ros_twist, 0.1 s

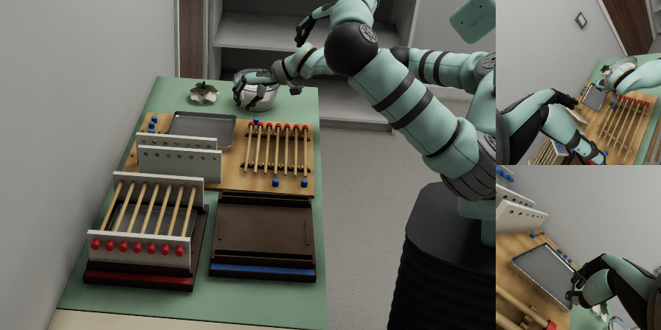R 681 -106 93, 33 11 -94, 90 26 35, 13, tips 13 26 104, 18 52 105, 3 53 105. L 467 -32 327, 0 0 -100, -100 0 0, 81, tips 13 10 103, 18 -89 104, 3 -90 105. Base. Camera 76 1297 890, 32 -78 -54, -91 -41 4

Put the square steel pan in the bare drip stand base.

right_twist: {linear: {x: 0.013, y: 0.077, z: -0.068}, angular: {x: 0.01, y: -0.16, z: 0.14}}
right_gripper: {position: 0.014}
right_thumb: {thumb_x: 0.000, thumb_y: 0.000, thumb_z: 0.000}
right_index: {index_x: 0.000, index_y: 0.000, index_z: 0.000}
right_middle: {middle_x: 0.000, middle_y: 0.000, middle_z: 0.000}
left_twist: {linear: {x: 0.000, y: 0.000, z: 0.000}, angular: {x: 0.00, y: 0.00, z: 0.00}}
left_gripper: {position: 0.081}
left_thumb: {thumb_x: 0.000, thumb_y: 0.000, thumb_z: 0.000}
left_index: {index_x: 0.000, index_y: 0.000, index_z: 0.000}
left_middle: {middle_x: 0.000, middle_y: 0.000, middle_z: 0.000}
cmd_vel: {linear: {x: 0.000, y: 0.000}, angular: {z: 0.00}}
